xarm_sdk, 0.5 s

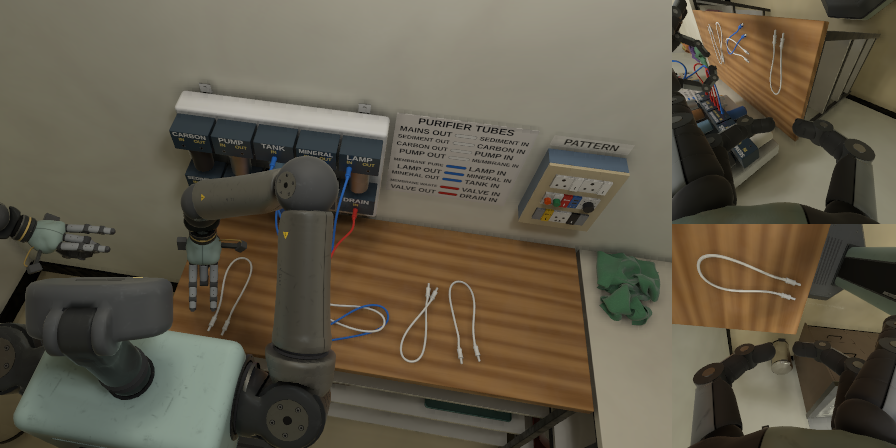R 410 68 231, -13 11 -98, -96 -25 10, 17, tips 0 -18 129, 23 103 129, 0 17 130, -23 103 129. L 407 343 252, 14 -69 -71, 0 71 -70, 18, tips 0 18 128, 23 -103 129, 0 -17 130, -23 -103 129. Base. Camera -133 -322 1329, 56 8 -83, 16 -99 2
right.set_servo_cartesian([409.6, 68.1, 231.2, 174.3, 8.2, -76.0])
right.set_gripper_position(117)
right.move_thumb(0.0, -18.4, 128.7)
right.move_index(23.0, 102.8, 128.8)
right.move_middle(0.0, 16.7, 130.2)
right.move_ring(-23.0, 102.7, 129.1)
left.set_servo_cartesian([406.8, 343.4, 252.0, -135.2, 5.7, -174.1])
left.set_gripper_position(119)
left.move_thumb(0.0, 18.3, 128.5)
left.move_index(23.0, -102.7, 129.1)
left.move_middle(0.0, -17.0, 130.3)
left.move_ring(-23.0, -102.6, 128.7)
base.move(0.0, 0.0, 0.0)

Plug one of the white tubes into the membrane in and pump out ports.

right.set_servo_cartesian([396.4, 56.2, 160.3, 176.5, 4.4, -54.3])
right.set_gripper_position(118)
right.move_thumb(0.0, -17.9, 128.8)
right.move_index(23.0, 102.4, 129.3)
right.move_middle(0.0, 16.8, 130.1)
right.move_ring(-23.0, 102.0, 129.3)
left.set_servo_cartesian([406.7, 343.8, 251.6, -135.2, 5.7, -174.1])
left.set_gripper_position(121)
left.move_thumb(0.0, 18.6, 128.6)
left.move_index(23.0, -102.8, 129.4)
left.move_middle(0.0, -17.1, 130.2)
left.move_ring(-23.0, -102.7, 128.6)
base.move(0.0, -0.2, 0.0)
